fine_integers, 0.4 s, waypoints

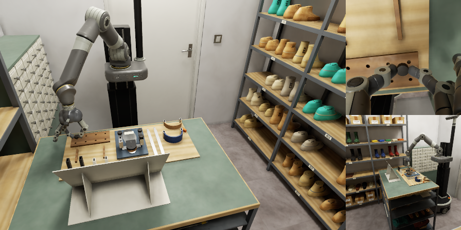R 534 -299 81, 1 0 -100, -17 -99 0, 19, tips 0 -23 175, 30 100 175, 0 19 178, -30 100 175. Base. Camera 1594 -71 858, -80 25 -55, 27 96 4
53411,-29869,8085,31271,-2628,133,1919,0,-2349,17534,3034,9958,17486,0,1900,17808,-3034,9972,17479,0,0,0

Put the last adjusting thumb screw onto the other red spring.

57245,-23681,12085,30684,6735,55,461,0,-1550,17282,3034,9910,17513,0,679,17392,-3034,9924,17506,-18,0,-2
